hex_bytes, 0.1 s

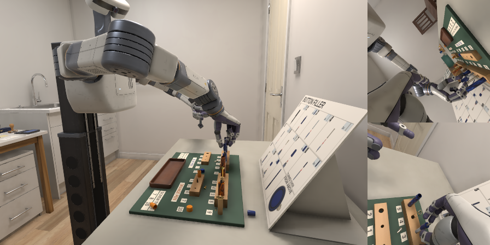R 149 229 770, 0 100 0, 85 0 53, 21, tips 15 29 124, 24 65 125, 6 65 125, -10 40 66, -22 39 60. L 117 146 933, 60 0 -80, 80 0 60, 96, tips 15 12 123, 23 -106 124, 6 -106 125, -10 -40 66, -21 -39 60. Base. Camera 1121, -1 18 98, 100 3 0

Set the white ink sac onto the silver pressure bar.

806803809800800800C6F8008008008007F2800800800800800800800800800800800800800800800800000800800800800800800800800800800800800800800800800800800
